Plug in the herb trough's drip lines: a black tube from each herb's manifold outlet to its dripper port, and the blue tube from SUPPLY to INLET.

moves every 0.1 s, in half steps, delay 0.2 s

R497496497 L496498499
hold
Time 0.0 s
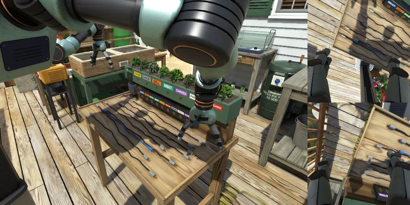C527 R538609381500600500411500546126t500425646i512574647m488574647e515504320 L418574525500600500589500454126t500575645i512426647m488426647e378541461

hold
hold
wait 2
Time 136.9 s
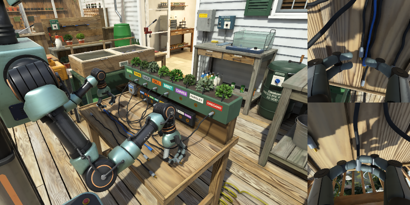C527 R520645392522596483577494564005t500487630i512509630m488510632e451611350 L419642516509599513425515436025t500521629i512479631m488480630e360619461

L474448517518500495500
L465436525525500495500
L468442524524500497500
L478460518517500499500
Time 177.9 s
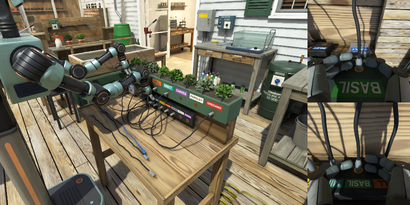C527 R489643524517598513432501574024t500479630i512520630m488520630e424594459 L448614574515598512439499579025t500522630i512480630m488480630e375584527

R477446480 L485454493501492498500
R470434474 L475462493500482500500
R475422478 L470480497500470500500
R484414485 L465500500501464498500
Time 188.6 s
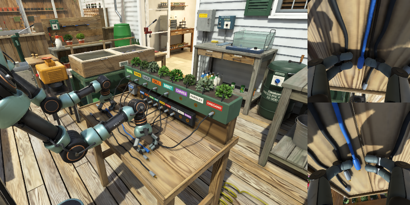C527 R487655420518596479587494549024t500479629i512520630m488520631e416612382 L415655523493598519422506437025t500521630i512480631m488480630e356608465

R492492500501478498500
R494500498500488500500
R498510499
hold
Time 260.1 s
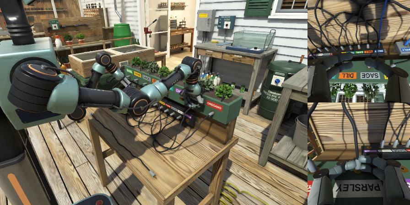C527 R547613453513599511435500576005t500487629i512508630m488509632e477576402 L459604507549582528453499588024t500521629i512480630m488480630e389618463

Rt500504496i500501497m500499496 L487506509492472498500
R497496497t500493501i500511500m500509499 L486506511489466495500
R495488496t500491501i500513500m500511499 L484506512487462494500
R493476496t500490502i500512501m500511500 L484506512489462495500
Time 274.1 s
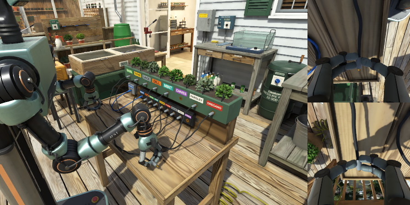C527 R494645389517598486570498571005t500488630i512508631m488512632e414618376 L397645510493598517412502453005t500512630i512491630m488489631e323602508

L499500502
hold
hold
hold
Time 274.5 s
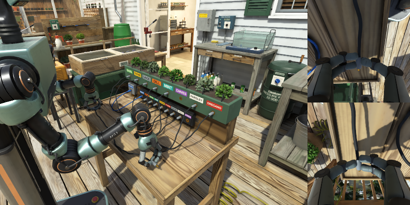C527 R493645390517598486570498571005t500488630i512508631m488512632e414618376 L397645510493598517412502453005t500512630i512491630m488489631e323602509

R499486498502500499500 L512488502499500496500
R499470498504500495500 L531474507500500492500
R499450498508498488500 L556458517501502484500
R496436499512496481500 L575446522501504475500
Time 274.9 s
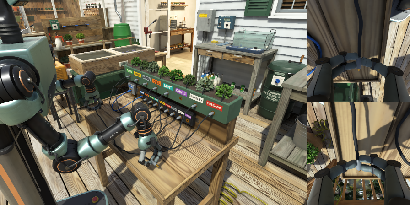C527 R493643389517598487570497571005t500488630i512508631m488512632e414618376 L398644511495599516412503453005t500512630i512491630m488489631e323602510

R494428498513496477500 L582438525504506472500
R494424500516498475500 L587434524507506471500
R496424499516498475500 L583430523509504471500
R496426499516498475500 L580426520512504474500
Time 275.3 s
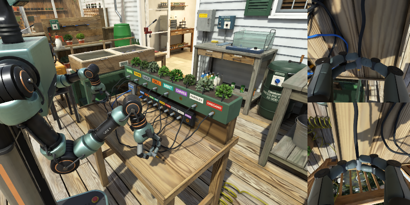C527 R493628390533594497566479572005t500488630i512508631m488512632e411619376 L416631517514597519413521456005t500512630i512491630m488489631e334599521

R496428499517500478500 L578422519514504475500
R496434499521500479500 L578424519516504474500t500481486i500516490m500518489
R498440499522500482500 L578428519518506474500t500482487i500515491m500517490
R498448499523496486500t500520485i500484489m500481489 L581434514518506476500t500481486i500516490m500518489
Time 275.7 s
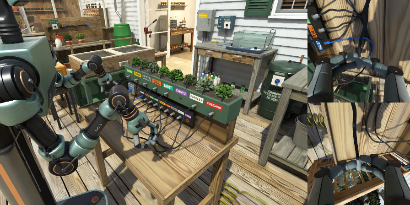C527 R493615390546588507562463569005t500488630i512508631m488512632e411619374 L431618521530592525416538461005t500512630i512491630m488489631e345604520

R498462501515492492500t500519486i500485490m500482489 L580450497515512484500t500479484i500518489m500519488
R499476502506488495500t500520484i500483489m500481488 L578466475513518491500t500480485i500516490m500518489
R501488504497484495500t500519486i500484490m500482489 L578480457509526498500t500478483i500518488m500520487
R499494504492478493500 L582488443503534503500t500480484i500517489m500519488
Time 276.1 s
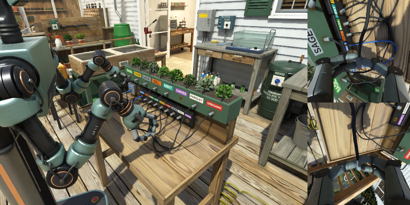C527 R493606391553583519556449566005t500488630i512508631m488512632e416620361 L448606523544584532420553471005t500512630i512491630m488489631e365613508

R499498502487474494500 L584494435500538506500t500482487i500515491m500517490
R499498502485474495500 L580496436498538506500
R501498504485476495500 L577496439496540505500
R501498504485476493500 L573496445494540505500
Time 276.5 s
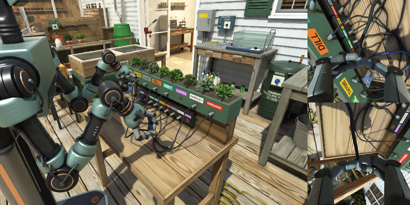C527 R494605392553582522540453579005t500488630i512508631m488512632e418619359 L468604509549585521414551495005t500512630i512491630m488489631e392615478

R501498504483476493500 L572494447492540506500
R499498504483478493500 L568494447492538506500t500481486m500517489
R499498504483478493500 L566494449493538504500
R499498504481478492500 L565496451493540504500t500482487m500517490
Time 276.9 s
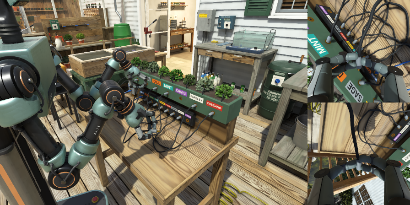C527 R494605393553582521526460588005t500488630i512508631m488512632e418619360 L481604499548587506413547514005t500512630i512491630m488489632e401611474

R499498504481478494500 L562496454494538500500t500480485i500516490m500518489
R501498504481478494500 L559496455494536492500t500478483i500518488m500520487
R501498504481478494500 L560496453494536486500t500477482i500519488m500521486
R499498502481478494500 L561496451495536482500t500480485i500517490m500518488
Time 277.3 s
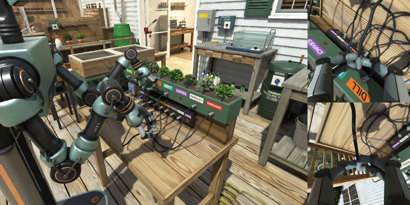C527 R494605393554582519510471595005t500488630i512508631m488512632e417619367 L495603489546588489419547535005t500512630i512491630m488489632e411604474

R499498502481478494500 L561496451496536480500t500479484i500517489m500519488
R499498504481478494500 L562498452496536480500t500477481i500519487m500521486
R501498504482478497500 L562504454497532482500t500476480i500520486m500522485
R501498504484476497500 L560516453496528484500
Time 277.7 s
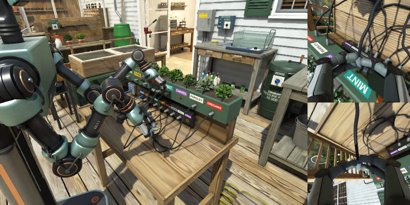C527 R495605394554582516492486599005t500488630i512508631m488512632e415619374 L510603478552581472439558554005t500512630i512491631m488489631e416599474

R501498502485476495500 L556530460498520487500
R499498502487476496500 L552542467498512491500
R498498501489480497500 L537540480
R498498501492484498500 L526528491
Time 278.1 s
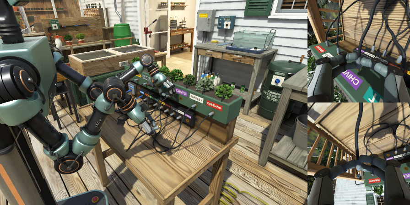C527 R496605395554583516477496597005t500488630i512508631m488512632e415618375 L521607470553576463453563561005t500512630i512491630m488489631e419596473

L513512498
Lt500479484i500518489m500519488
Lt500482487i500515491m500517490
hold
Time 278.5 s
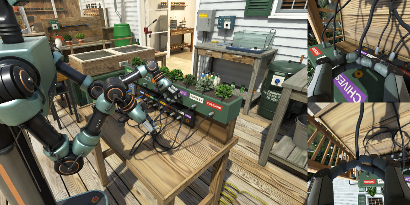C527 R496605395553583517468501595005t500488630i512508631m488512632e416618374 L527613468554575462454564561005t500512630i512491630m488489631e421594473

hold
hold
hold
R499498502
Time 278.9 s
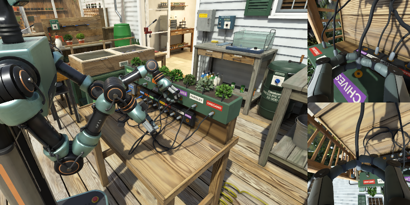C527 R495605395553583517468500595005t500488630i512508631m488512632e416618374 L526613468554575462454564561005t500512630i512491631m488489632e421594473

hold
R498496501
hold
hold
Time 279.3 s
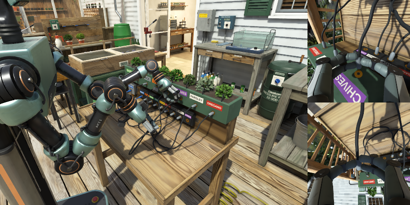C527 R496605395553583517468500595005t500488630i512508631m488512632e416618375 L526613468554575462454564561005t500512630i512491631m488489632e421594473

L505496506499504502500
L511494512497506503500
L514494517
L512496514
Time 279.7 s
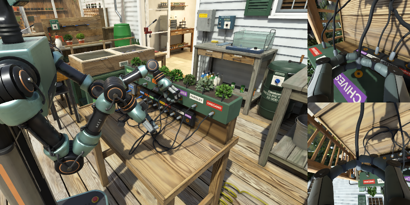C527 R496605395553583518468500595005t500488630i512508631m488512632e416618375 L528612469552576460454564562005t500512630i512491631m488489632e423592475

L511496512
L510496509
L508496509t500479484i500517489m500519488
Lt500477482i500519487m500520486
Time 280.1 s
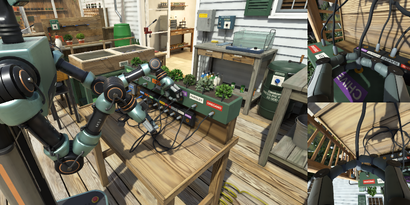C527 R495604395553583517468500595005t500488630i512508631m488512632e416618375 L530612471551576459454564562005t500512630i512491631m488489632e425589477

L505498506t500476480i500520486m500522485
hold
L505496506
L510496509
L516496515502498499500
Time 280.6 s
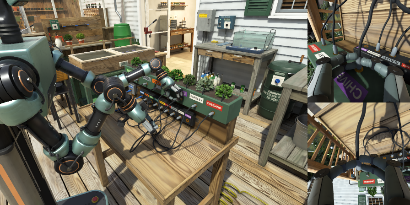C527 R495604395553583518468500595005t500488630i512508631m488512632e416618375 L530612471551576459454564562005t500512630i512491631m488489631e425588478

L521496521
L524496524
L518496518501498498500
L514496515
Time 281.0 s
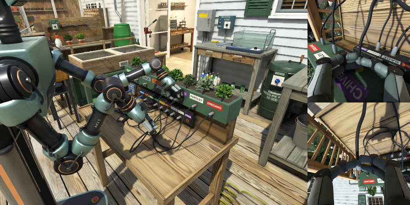C527 R495604395553583518468500595005t500488630i512508631m488512632e416618375 L531612472551576460454564562005t500512630i512491630m488490631e426587479

L505496506
L496496499
L494496498
L494496498
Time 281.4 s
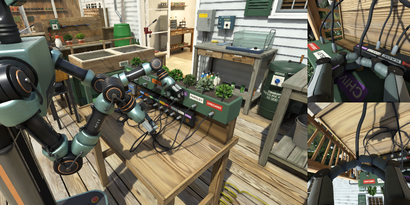C527 R495604395553583518468500595005t500488630i512508631m488512632e416618375 L531613472552576461454564562005t500512630i512491630m488490632e426587479

hold
hold
hold
hold
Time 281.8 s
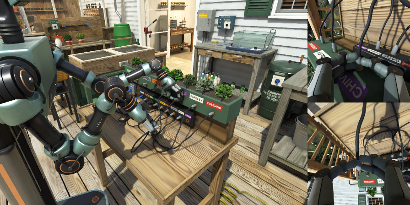C527 R496605396553583517468500595005t500488630i512508631m488512632e416618375 L531613472552576461454564562005t500512630i512491630m488490632e425589478

hold
Lt500478482i500518488m500520486
Lt500489492i500507494m500509493
Lt500504499i500494499m500495498
Lt500509501i500489500m500491499
Lt500510501i500488500m500490499
Lt500508500i500492501
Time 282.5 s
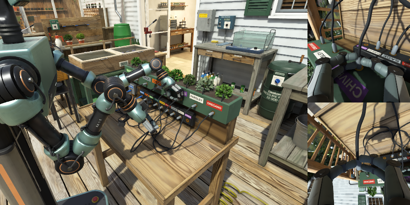C527 R496605395553583517468500595005t500488630i512508631m488512632e416618375 L531613472552576461454564562006t500513630i512490630m488489631e425589478

Lt500503499m500497500
Lt500500499
Li500501500
hold
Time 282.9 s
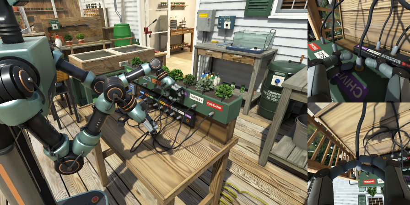C527 R496605395553583517468500595005t500488630i512508631m488512632e416618375 L531612472552576461454564562025t500522629i512479631m488480630e425589478

L493494502
L488486507
L477470514
L463450525502502501500
L442446535508504502500
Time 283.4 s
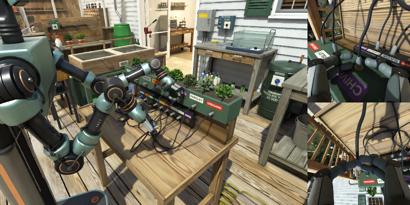C527 R496605395553583517468500595005t500488630i512508631m488512632e416618375 L530611472552576461454564562025t500522629i512480630m488480630e425589478

L419464540517508507500
L402486542523512513500
L398496542527514514500
L395500544528512511500
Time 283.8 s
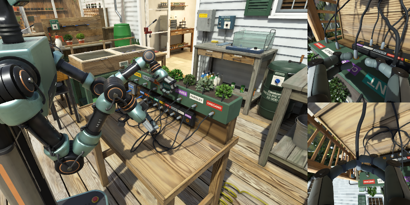C527 R496605395553583517468500595005t500488630i512508631m488512632e416618375 L517603480549580465454557568024t500521629i512480630m488480630e420594480

L399502538529508500500
L399504538532504491500
L399504537534504485500
L402504535534504483500
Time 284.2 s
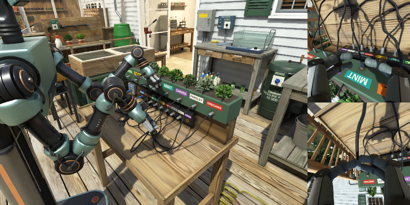C527 R496605396553583517468500595005t500488630i512508631m488512632e416618375 L496603489544587479458541581024t500521629i512480630m488480630e410604479

L403504538538504486500
L402504540540504491500
L405504538540506498500
L415504533535506500500
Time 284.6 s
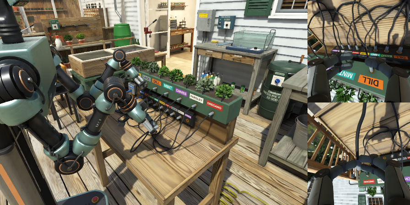C527 R495605395553583518468500595005t500488630i512508631m488512632e416618375 L479604495553585496463527589024t500521629i512480630m488480630e398612477

L429502527530504503500
L451502519522502504500
L476500510
hold
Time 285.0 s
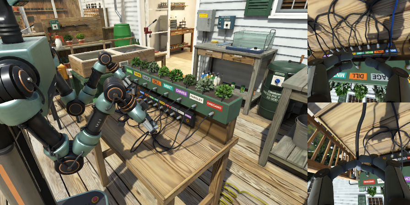C527 R495604395553583517468500595005t500488630i512508631m488512632e416618375 L462604503554583516466504594024t500521629i512480630m488480630e385618473

L500498500
hold
B500498504
B501491514
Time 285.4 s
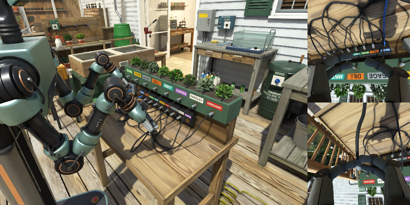C527 R496605395553583517468500595005t500488630i512508631m488512632e416618375 L459605504553583519467499594024t500521629i512480630m488480630e383618472

B502481530
B504470545
B506462559
B507455569
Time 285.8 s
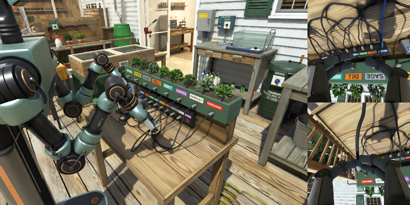C527 R497604398553583519465501594005t500488630i512508631m488512632e419618374 L456605505552583521463500593024t500521629i512480630m488480630e382618470

B508453574
B508452576
B508454573
B506458566
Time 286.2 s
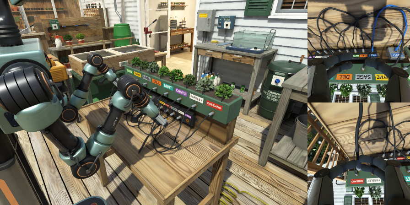C527 R506605407548583529448500585005t500488630i512508631m488512632e434618370 L446604505547583531446499584024t500521629i512480630m488480630e379618457

B506463559
B504472544
B503481530
R495498503 B501491514
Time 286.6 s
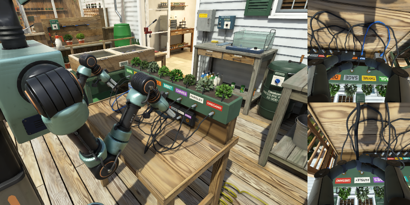C527 R514605420541583538431500573005t500488630i512508631m488512632e452618369 L435604503539583540430499571024t500521629i512480630m488480630e379618442

hold
hold
hold
hold
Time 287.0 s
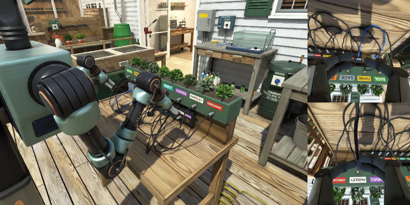C527 R515605423539583540428500570005t500488630i512508631m488512632e453618369 L432605503538583541427499569024t500521629i512480630m488480630e379618440

hold
hold
hold
hold
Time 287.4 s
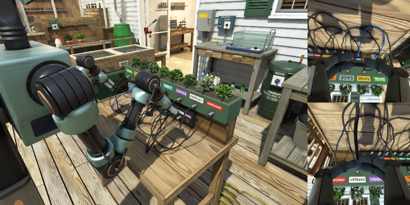C527 R515605423539583540428500570005t500488630i512508631m488512632e453618369 L432605503538583541427499569024t500521629i512480630m488480630e379618440

R506498514501502502500
R517498532500504506500
R532498560499508510500
R544500582495512515500
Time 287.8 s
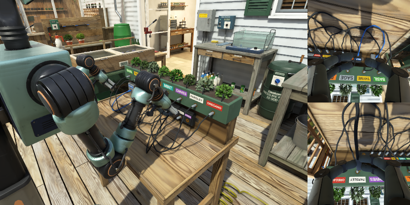C527 R515605424539583540429500570005t500488630i512508631m488512632e454618370 L432605503538583541427499569024t500521629i512480630m488480630e379618440

R548500596489512516500
R548504592483512516500t500521484i500483488m500480488
R536522569481508515500t500523481i500481486m500478486
R523542542483506516500t500525479i500479485m500477484
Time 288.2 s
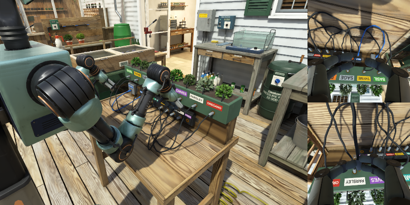C527 R523605440533588534434496575005t500488630i512508631m488512632e462611384 L432605503538583541427499569024t500521629i512480630m488480630e380618440

R509562517486504512500
R503572505491502510500
R500578500496500505500t500524480i500480485m500477485
R502580501t500521484i500483488m500480488
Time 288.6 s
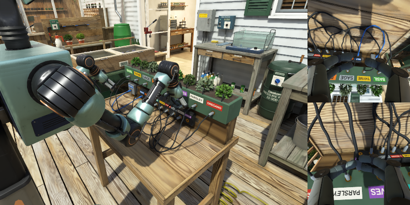C527 R528615450524595519438500579005t500488631i512508632m488512632e468605391 L432605503538583541427499569024t500521629i512480630m488480630e379618440

R506576508t500519485i500484489m500482489
R513570519500500500500
R521562527
R524554530
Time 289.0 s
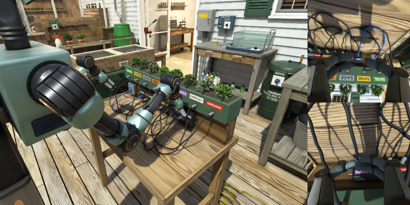C527 R530631452523596518438500579005t500488631i512508632m488511632e467607388 L432605503538583541427499569024t500521629i512480630m488480630e379618440

R522538523
R515522513t500522483i500482487m500480487
Rt500521484i500483488
R500500500t500519486i500484490m500482489
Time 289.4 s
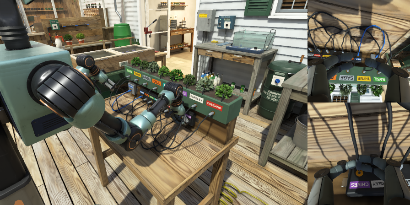C527 R534642457522596518438500579005t500488631i512508632m488511632e470605389 L432605503538583541427499569024t500521629i512480630m488480630e379618440

hold
hold
hold
hold
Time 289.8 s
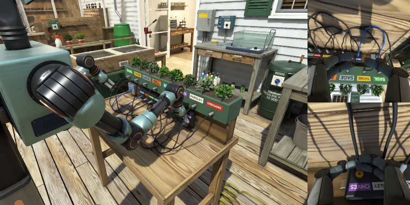C527 R535643458523596518438500579005t500487631i512508632m488511632e470605389 L432605503538583541427499569024t500521629i512480630m488480630e379618440

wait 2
R505496504
R512496510
R517496513
R516496511
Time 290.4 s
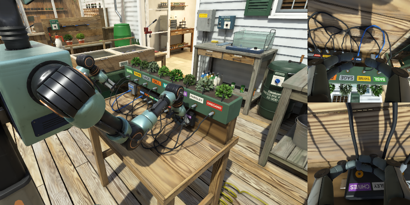C527 R535643458523596518438500579005t500487631i512508632m488511632e470605389 L432605503538583541427499569024t500521629i512480630m488480630e379618440

R512496508
R512496510t500521484i500483488m500481488
Rt500523482i500482487m500479487
Rt500525480i500480485m500477485
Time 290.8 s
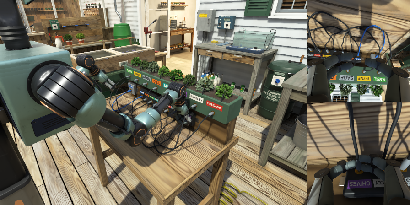C527 R538642460522596518438500579005t500487631i512508632m488511632e474602391 L432604503538583541427499569024t500521629i512480630m488480630e379618440

Rt500525478i500479484m500477484
hold
hold
hold
